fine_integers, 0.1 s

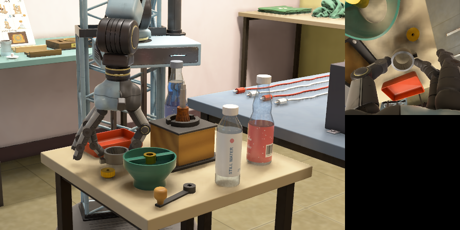R 716 -175 861, -1 -2 -100, -15 -99 3, 57, tips 0 -41 176, 30 95 177, 0 39 178, -30 101 174. Camera 2004 -420 1318, -92 28 -27, 28 96 1
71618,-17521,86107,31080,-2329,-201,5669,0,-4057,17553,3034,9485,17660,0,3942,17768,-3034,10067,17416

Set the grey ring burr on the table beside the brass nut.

71581,-17439,84891,31065,-2322,-111,4207,0,-2082,17060,3034,9538,17636,0,943,16965,-3034,10030,17436
